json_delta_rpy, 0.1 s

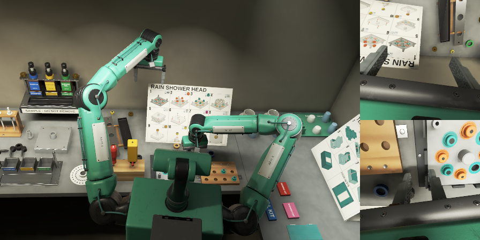R 448 -70 82, 1 0 -100, -24 97 0, 29. L 643 163 351, 0 0 -100, 0 100 0, 110. Base. Camera -611 53 1306, 73 -3 -69, 5 -99 9

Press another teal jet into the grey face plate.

{"right": {"position": {"x": -2.7, "y": -18.6, "z": 0.5}, "rotation": {"roll": 0.1, "pitch": 0.0, "yaw": -3.4}}}
